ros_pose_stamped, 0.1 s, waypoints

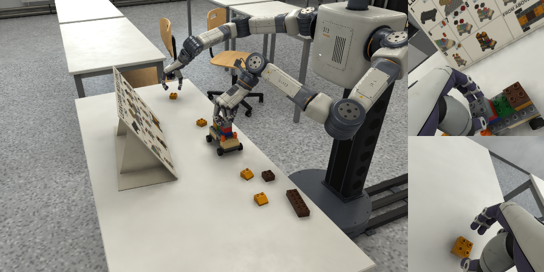R 641 -450 818, 0 0 -100, 85 -53 0, 48, tips 15 15 124, 24 78 125, 6 78 125, -10 40 66, -22 39 60. L 604 43 877, 1 -4 -100, -100 -3 -1, 25, tips 15 -26 124, 24 -66 126, 6 -66 125, -10 -43 56, -22 -41 51. Base. Camera 1066 959 1455, -32 -78 -53, -92 39 -2
right_pose: {position: {x: 0.6412, y: -0.4501, z: 0.8180}, orientation: {x: 0.875, y: 0.484, z: -0.001, w: 0.000}}
right_gripper: {position: 0.0478}
right_thumb: {thumb_x: 0.0148, thumb_y: 0.0153, thumb_z: 0.1244}
right_index: {index_x: 0.0237, index_y: 0.0784, index_z: 0.1253}
right_middle: {middle_x: 0.0059, middle_y: 0.0780, middle_z: 0.1251}
right_ring: {ring_x: -0.0097, ring_y: 0.0401, ring_z: 0.0661}
right_little: {little_x: -0.0215, little_y: 0.0392, little_z: 0.0597}
left_pose: {position: {x: 0.6044, y: 0.0426, z: 0.8770}, orientation: {x: 0.718, y: -0.696, z: 0.018, w: 0.009}}
left_gripper: {position: 0.0254}
left_thumb: {thumb_x: 0.0149, thumb_y: -0.0256, thumb_z: 0.1239}
left_index: {index_x: 0.0237, index_y: -0.0656, index_z: 0.1256}
left_middle: {middle_x: 0.0057, middle_y: -0.0664, middle_z: 0.1247}
left_ring: {ring_x: -0.0097, ring_y: -0.0431, ring_z: 0.0557}
left_little: {little_x: -0.0217, little_y: -0.0414, little_z: 0.0508}
base: {forward: 0.0000, left: 0.0000, turn_left: 0.000}

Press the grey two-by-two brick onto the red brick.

right_pose: {position: {x: 0.6421, y: -0.4500, z: 0.8172}, orientation: {x: 0.875, y: 0.484, z: -0.001, w: 0.002}}
right_gripper: {position: 0.0475}
right_thumb: {thumb_x: 0.0150, thumb_y: 0.0160, thumb_z: 0.1244}
right_index: {index_x: 0.0236, index_y: 0.0785, index_z: 0.1253}
right_middle: {middle_x: 0.0059, middle_y: 0.0787, middle_z: 0.1251}
right_ring: {ring_x: -0.0098, ring_y: 0.0400, ring_z: 0.0660}
right_little: {little_x: -0.0213, little_y: 0.0386, little_z: 0.0597}
left_pose: {position: {x: 0.6045, y: 0.0435, z: 0.8651}, orientation: {x: 0.717, y: -0.697, z: 0.013, w: 0.009}}
left_gripper: {position: 0.0111}
left_thumb: {thumb_x: 0.0182, thumb_y: -0.0572, thumb_z: 0.1122}
left_index: {index_x: 0.0209, index_y: -0.0470, index_z: 0.1194}
left_middle: {middle_x: 0.0060, middle_y: -0.0528, middle_z: 0.1189}
left_ring: {ring_x: -0.0098, ring_y: -0.0425, ring_z: 0.0558}
left_little: {little_x: -0.0210, little_y: -0.0406, little_z: 0.0517}
base: {forward: -0.0008, left: 0.0000, turn_left: 0.000}
